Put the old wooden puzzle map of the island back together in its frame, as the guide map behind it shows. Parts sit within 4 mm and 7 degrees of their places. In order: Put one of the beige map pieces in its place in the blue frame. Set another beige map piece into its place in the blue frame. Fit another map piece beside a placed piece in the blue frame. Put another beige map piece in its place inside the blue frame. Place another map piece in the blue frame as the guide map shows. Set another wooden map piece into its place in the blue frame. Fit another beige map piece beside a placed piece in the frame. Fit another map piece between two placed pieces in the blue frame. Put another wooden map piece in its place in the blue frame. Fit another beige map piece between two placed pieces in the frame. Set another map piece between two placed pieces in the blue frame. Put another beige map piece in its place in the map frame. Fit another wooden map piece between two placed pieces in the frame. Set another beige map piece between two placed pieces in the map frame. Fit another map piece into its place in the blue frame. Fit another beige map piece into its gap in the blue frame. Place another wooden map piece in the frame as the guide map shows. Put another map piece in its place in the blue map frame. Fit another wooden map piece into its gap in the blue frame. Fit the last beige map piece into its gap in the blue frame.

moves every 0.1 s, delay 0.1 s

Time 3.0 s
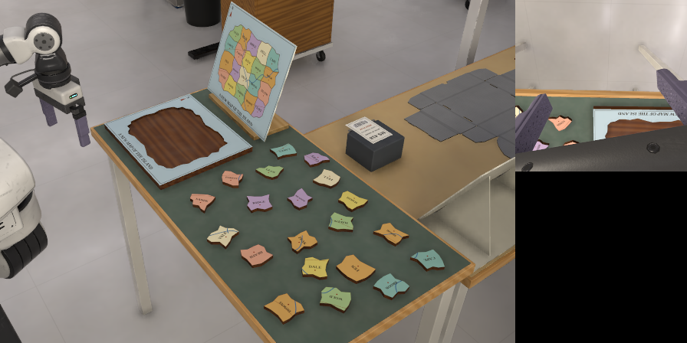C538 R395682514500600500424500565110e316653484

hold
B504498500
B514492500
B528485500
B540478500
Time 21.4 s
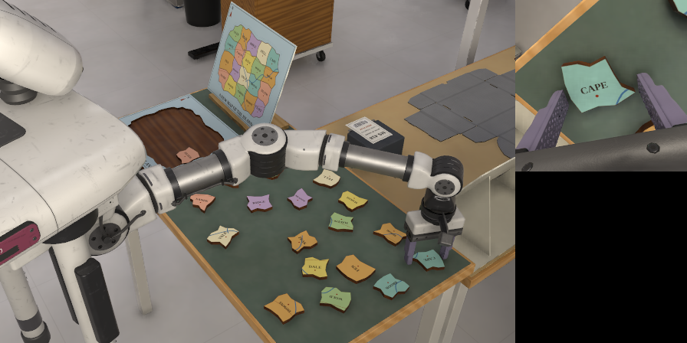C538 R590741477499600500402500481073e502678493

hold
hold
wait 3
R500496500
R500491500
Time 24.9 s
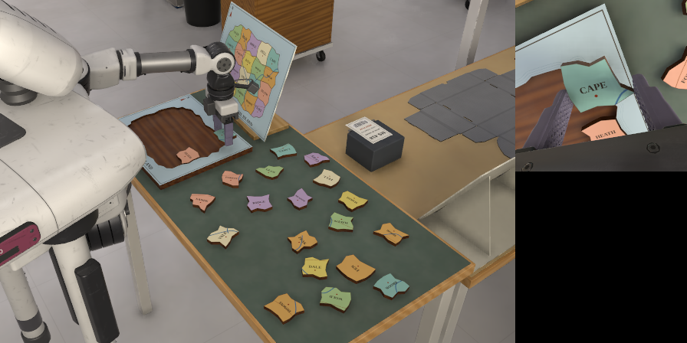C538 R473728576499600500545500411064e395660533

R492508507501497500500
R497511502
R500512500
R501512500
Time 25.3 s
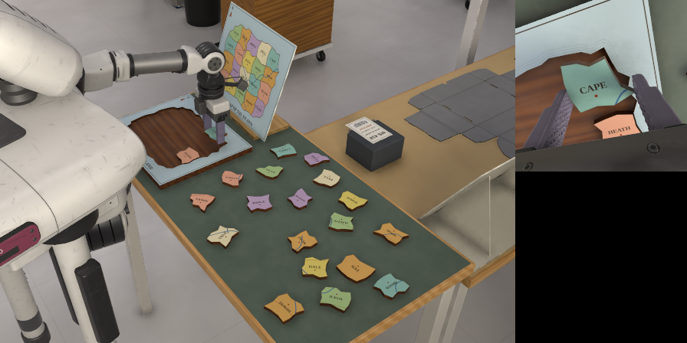C538 R468731580499600500551500414064e392661533

R501510500
R500506500
R500503500
hold
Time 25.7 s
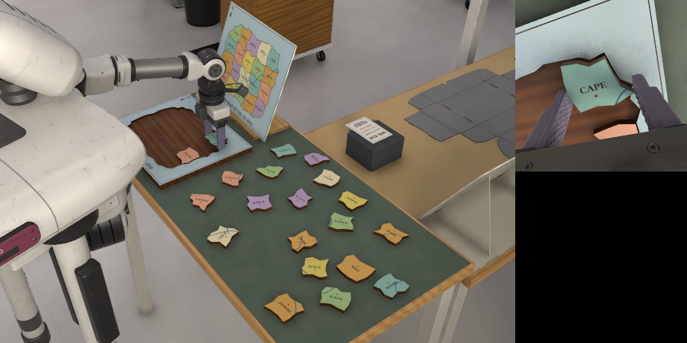C538 R468735580499600500551500414064e392663534

hold
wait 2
R499500500500499501500
R498501500499499501500
R499502500
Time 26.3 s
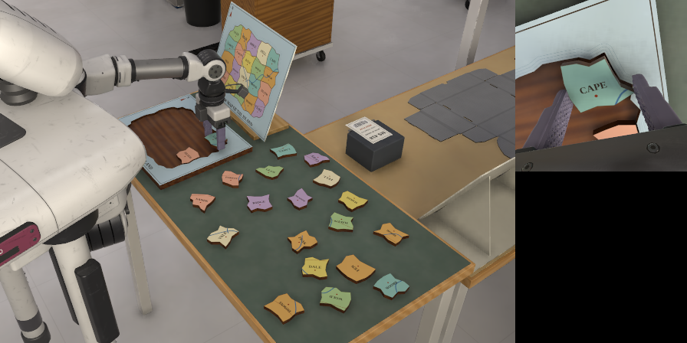C538 R468735580499600500552501414064e392663534

R499503500
R500503500
R500504500
R501505500
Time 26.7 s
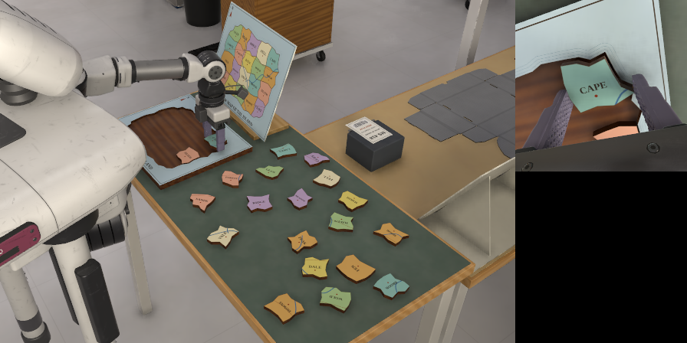C538 R468737580499600499552500414064e393664534

R501506500
R501504500
hold
hold
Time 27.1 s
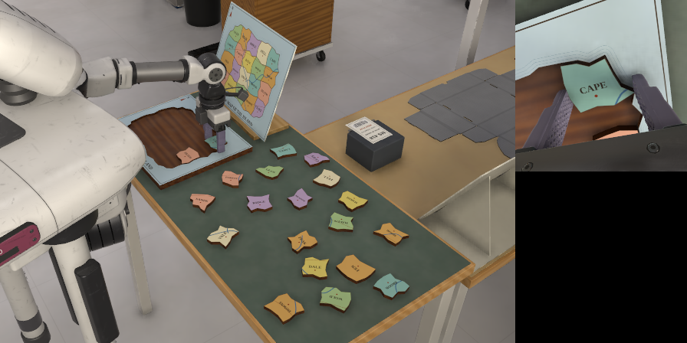C538 R468738580499600499552500414064e393665534

hold
hold
R501502500
hold
hold
R501501500
R501500500500499500510
R501500500500499500507
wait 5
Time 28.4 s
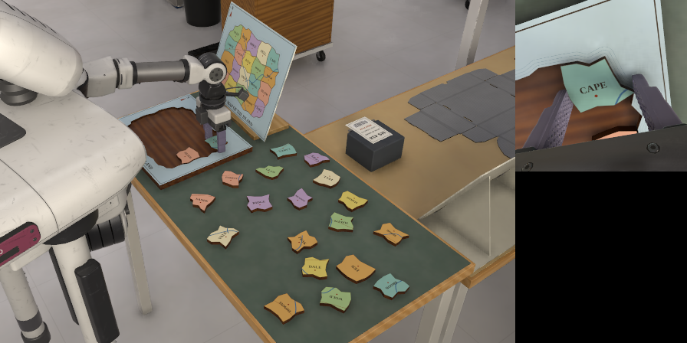C538 R468738580499600499552500415064e393665534

hold
hold
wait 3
R500496500
R500492500
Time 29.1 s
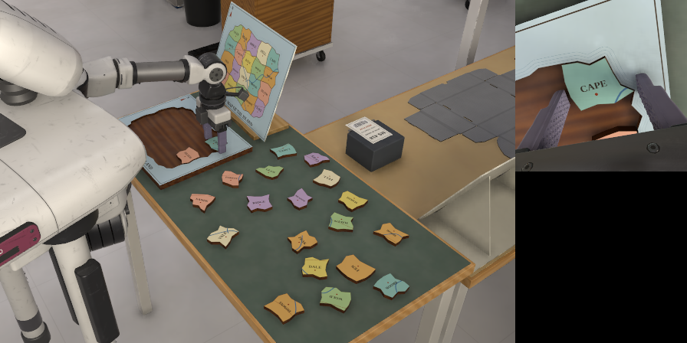C538 R468738580499600499552500415071e393665534

R501487498
R504485495
R511485486
R520487477500501500491
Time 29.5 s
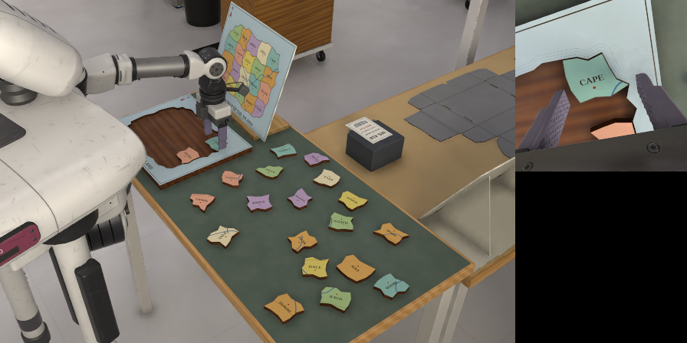C538 R469733579499600499552500415071e393662534

R529492466
R536497458500501500500
R540500452e519507508
R542500449e523510510
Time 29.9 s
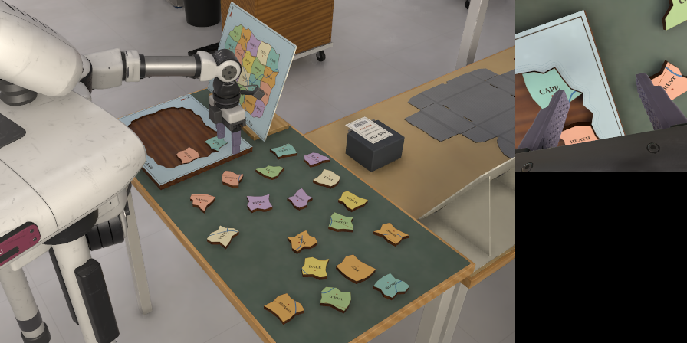C538 R480729566499600500551500414071e398658534

R542501449500501500500
R542500449
R543500449
R543500449499501499500
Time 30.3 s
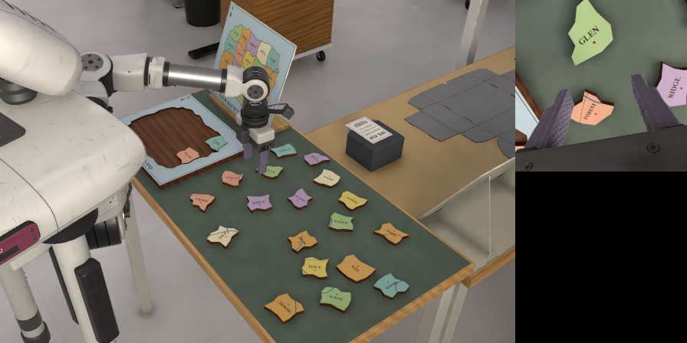C538 R498729544498600500550501414062e410659537

R542500449
R542500449
R542500449500501500500
R542500449500502500500
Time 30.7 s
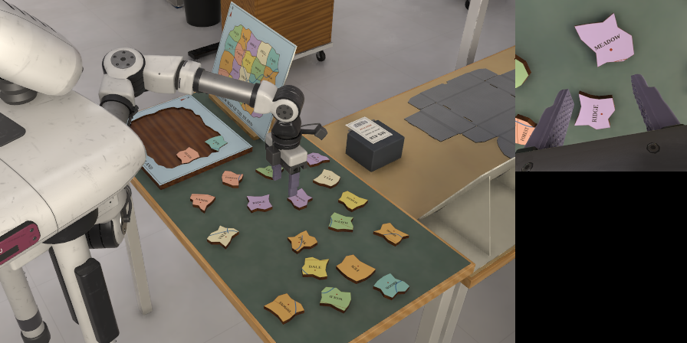C538 R516729523499600500550500413062e429658537

R542500449
R543500450
R543500450500501499500
R542500449
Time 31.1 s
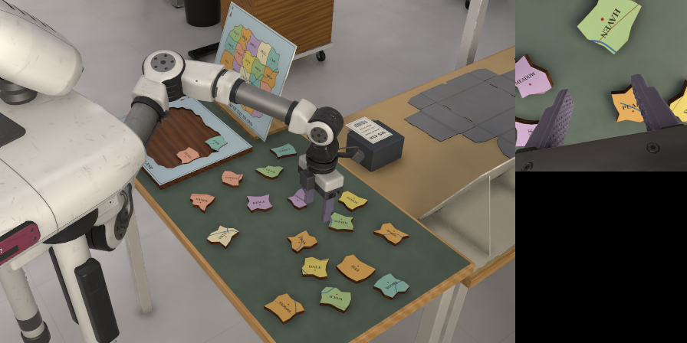C538 R534729501499600500548501412062e452657532

R542500449
R542500449500501500500
R541503450
R540506452500501499500
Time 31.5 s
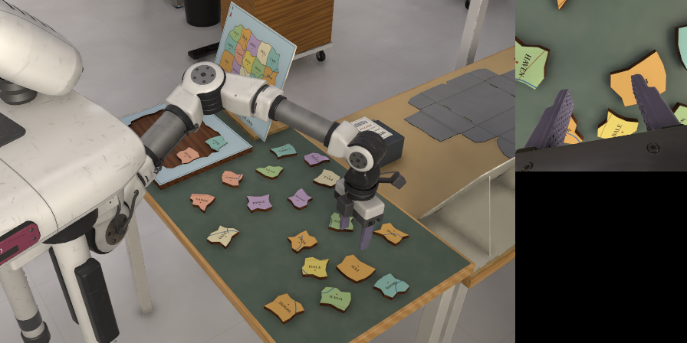C538 R552730479499600500547501412062e474659520

R535508459
R528511467
R518512479500501499500
R510512489
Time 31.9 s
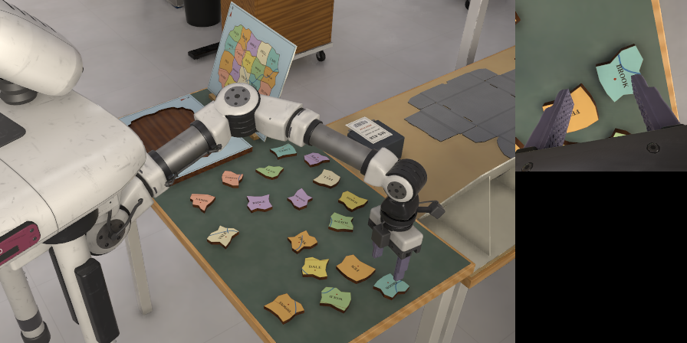C538 R567733461499600500546501411062e491664506

R505510496
R502507499
hold
hold
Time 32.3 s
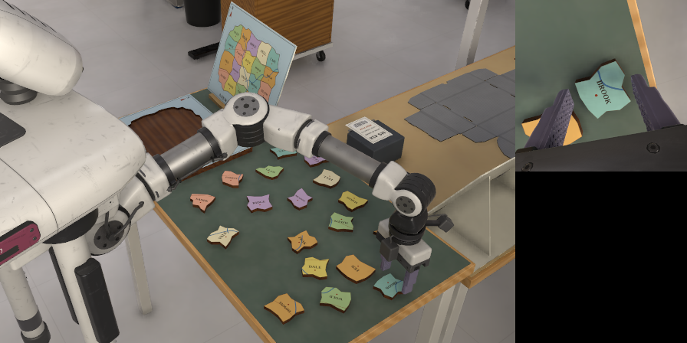C538 R570737458499600500546501411062e494666503

hold
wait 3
R500501500500499501500
R500503500
R500504500
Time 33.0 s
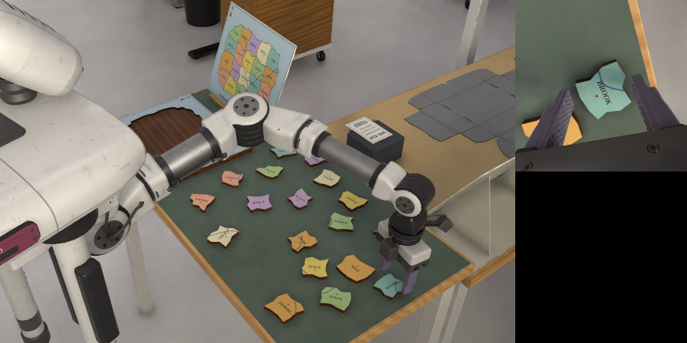C538 R570737458499600500546501411062e494667503

R500504500
R500505500
R500505500
R500505500
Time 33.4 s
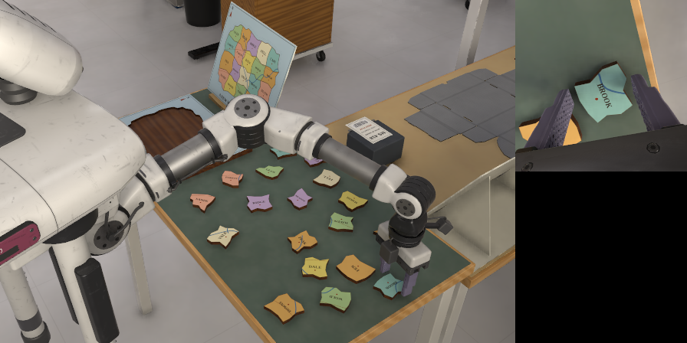C538 R570739459499600500546501411062e494667503

R500504500
R500503500
R501502500
hold
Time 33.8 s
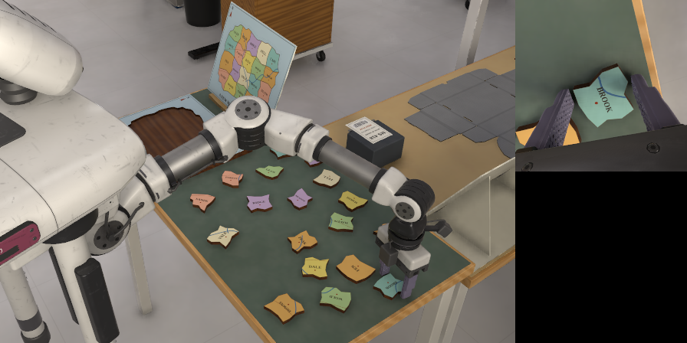C538 R570741458499600500546501411062e494668503

hold
R500500500500500500482
hold
hold
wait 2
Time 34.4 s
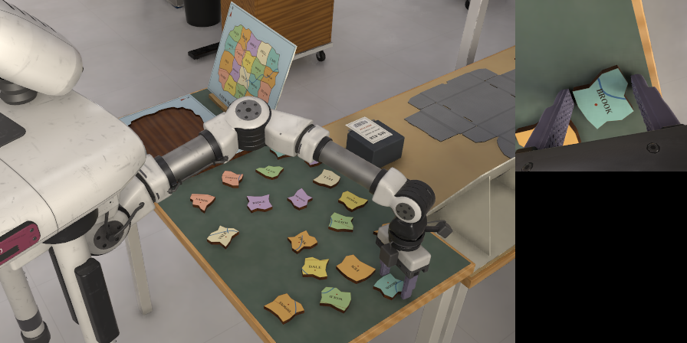C538 R570741458499600500546501411061e494669503

hold
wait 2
R500496500
R499490500
R498484502500499500500
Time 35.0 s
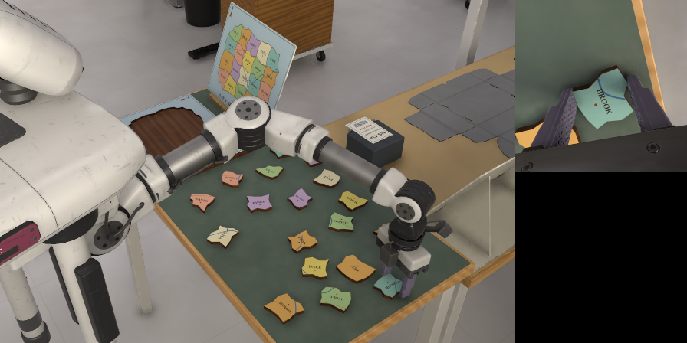C538 R570741458499600500546501411053e494668503

R495480505500498500500
R487477512500495500500
R478478521500492500500
R467483531500489500500
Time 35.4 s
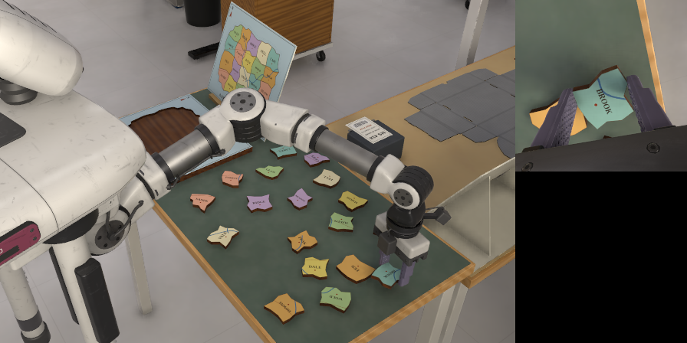C538 R567733461499600501550501413053e491663506

R459489538500486501500e459489535
R454495543500484501500e454502540
R452499545499484501500e449504539
R451501546499483501500e445497533
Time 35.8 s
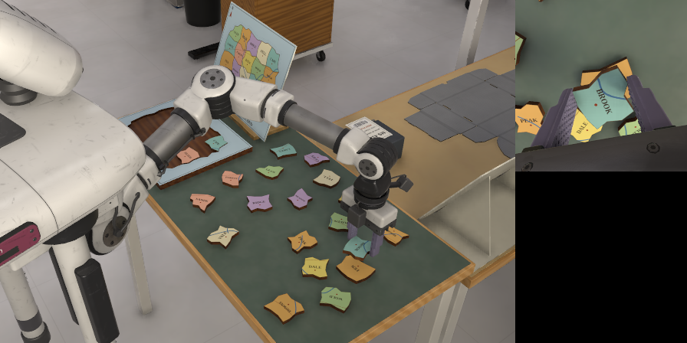C538 R551727476499600501565501424053e474659520

R451500546500483501500e443496528
R451500546500483500500e441508527
R452501546500483500500e439510523
R451501547500483501500e440504515
